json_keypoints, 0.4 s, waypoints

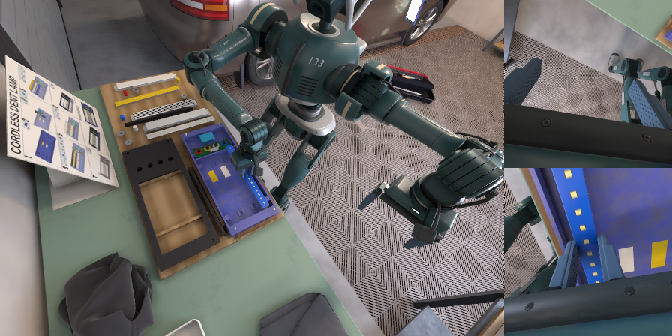R 392 87 885, 0 0 -100, 97 -25 0, 25. L 352 479 1101, 0 0 -100, 0 -100 0, 110. Base. Camera 748 365 1564, -47 -34 -82, -71 69 12
{"right": {"points": [392.3, 87.4, 1004.8, 370.0, 93.0, 884.8, 413.7, 81.6, 884.7]}, "left": {"points": [351.5, 479.3, 1220.8, 351.8, 414.4, 1100.8, 351.8, 544.4, 1100.8]}, "base": [0.0, 0.0, 0.000]}

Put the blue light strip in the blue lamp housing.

{"right": {"points": [392.7, 86.6, 1002.9, 382.2, 90.3, 883.0, 401.8, 85.1, 882.9]}, "left": {"points": [351.3, 479.6, 1220.9, 351.7, 414.6, 1100.9, 351.6, 544.6, 1100.9]}}
